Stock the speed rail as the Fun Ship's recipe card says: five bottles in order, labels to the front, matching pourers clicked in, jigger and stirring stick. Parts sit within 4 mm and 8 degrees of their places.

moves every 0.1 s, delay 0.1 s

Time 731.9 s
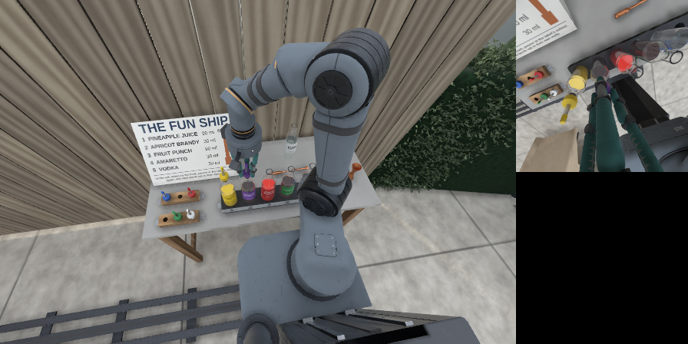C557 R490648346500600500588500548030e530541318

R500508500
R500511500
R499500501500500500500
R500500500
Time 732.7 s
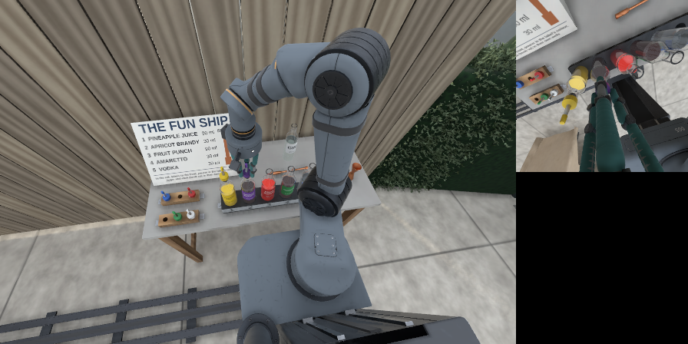C557 R490648346499600500588500548030e530541318

R500498500
R500497500
hold
R500497500
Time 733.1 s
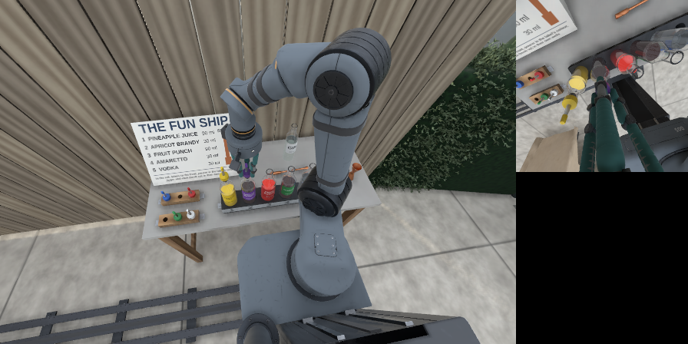C557 R490648346499600500588500548030e531541317

hold
hold
R500500500499500500516
R500501500
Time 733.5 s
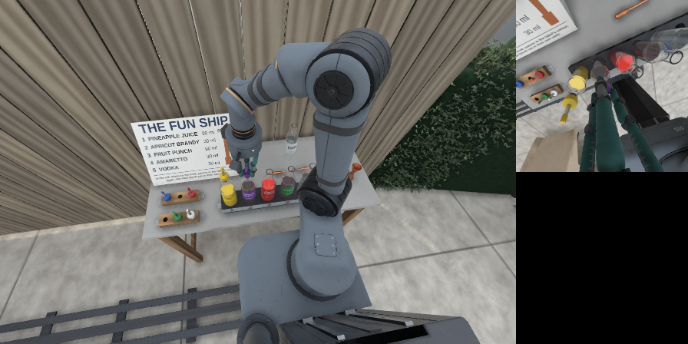C557 R490647346499600500588500548031e531541317

hold
hold
hold
hold
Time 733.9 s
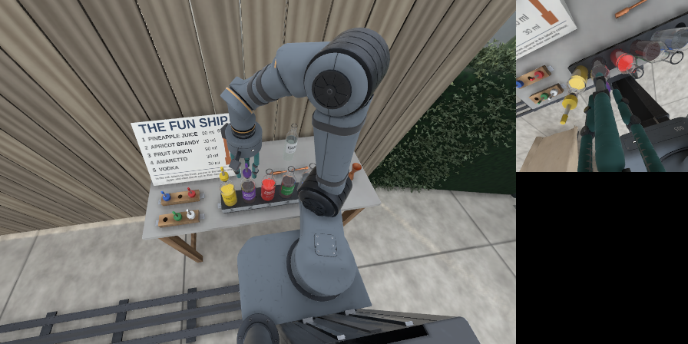C557 R490648347499600499588501548046e530541318

hold
R500497500
R500483500
R499468501
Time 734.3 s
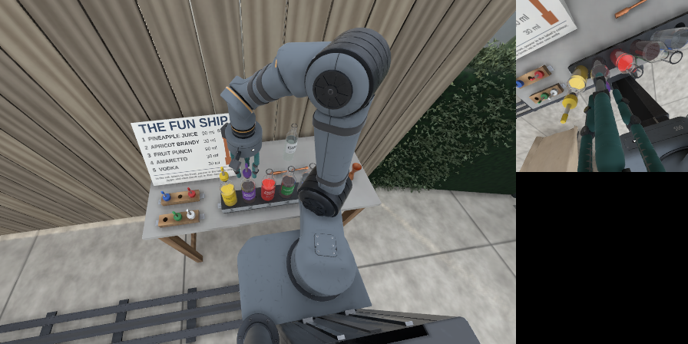C557 R490646346500600499588501548046e530541318

R493460503
R485461507
R472476514500499499500
R462494519500498499500
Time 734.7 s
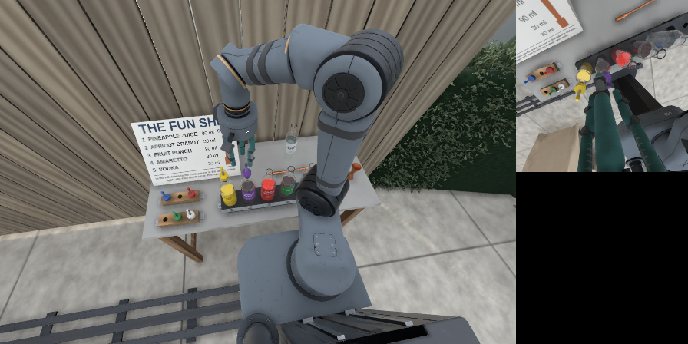C557 R485630349499600500587501549046e533541315

R456511521500497499500
R454522521501497500500
R455530517501497500500
R457534513501497501500
